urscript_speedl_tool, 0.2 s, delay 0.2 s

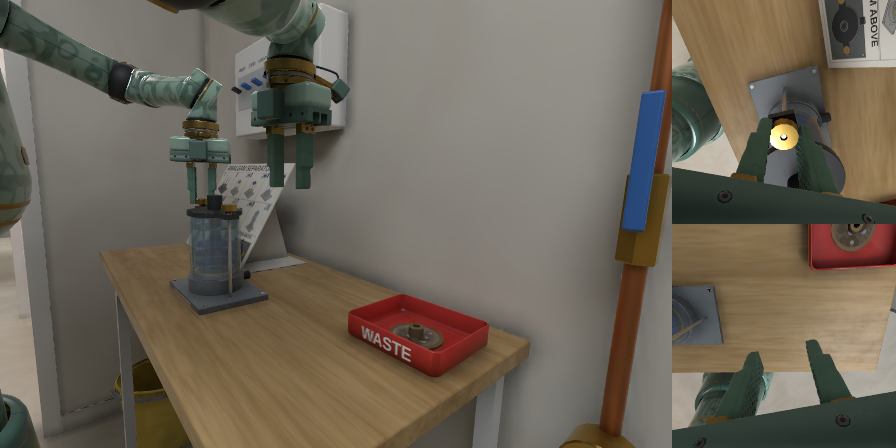R -65 9 487, 0 100 1, 78 0 -62, 42. L -276 56 714, -1 100 -1, 98 1 20, 24. Base. Camera 240, 0 14 99, 100 -3 0

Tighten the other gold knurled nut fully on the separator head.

speedl(in_tool([0.000, 0.000, 0.000, 0.00, 0.00, 0.00]), a=5) # right
rq_move(157) # right
speedl(in_tool([0.000, 0.000, 0.000, 0.00, -0.04, 2.23]), a=5) # left
rq_move(255) # left
set_base([0.000, 0.000, 0.00])
